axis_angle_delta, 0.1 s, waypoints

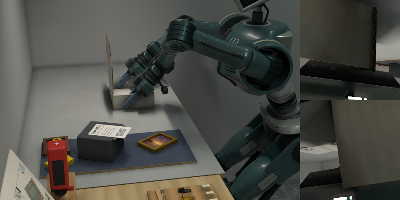R 544 -192 824, 75 13 -65, -16 99 0, 2. L 511 27 824, 70 7 -71, -11 99 0, 22. Base. Camera 485 1681 1505, -4 -93 -38, -100 4 -1

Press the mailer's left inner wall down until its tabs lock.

right position: 0.0 0.0 -0.3; rotation: -0.03 0.71 -0.70 0.5; gripper: 2.2
left position: 0.4 0.4 -1.3; rotation: 0.97 -0.25 0.01 4.1
base: -0.1 0.0 0.0
